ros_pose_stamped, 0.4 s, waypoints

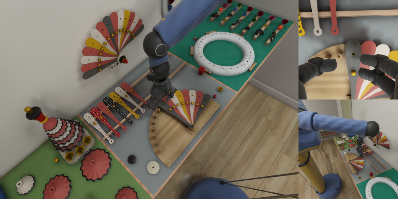R 666 -140 847, -1 0 -100, -8 -100 0, 40, tips 0 -32 158, 15 30 160, -15 30 160. Base. Camera 377 166 1590, 40 -32 -86, -72 -69 -8
pose: {position: {x: 0.6663, y: -0.1402, z: 0.8466}, orientation: {x: 0.999, y: -0.039, z: -0.003, w: 0.002}}
gripper: {position: 0.0402}
thumb: {thumb_x: 0.0000, thumb_y: -0.0324, thumb_z: 0.1584}
index: {index_x: 0.0152, index_y: 0.0302, index_z: 0.1600}
middle: {middle_x: -0.0152, middle_y: 0.0304, middle_z: 0.1603}
base: {forward: 0.0000, left: 0.0000, turn_left: 0.000}

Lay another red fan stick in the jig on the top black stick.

pose: {position: {x: 0.7841, y: -0.1084, z: 0.8303}, orientation: {x: 0.999, y: -0.033, z: 0.000, w: 0.001}}
gripper: {position: 0.0405}
thumb: {thumb_x: 0.0000, thumb_y: -0.0330, thumb_z: 0.1585}
index: {index_x: 0.0152, index_y: 0.0308, index_z: 0.1600}
middle: {middle_x: -0.0152, middle_y: 0.0299, middle_z: 0.1602}
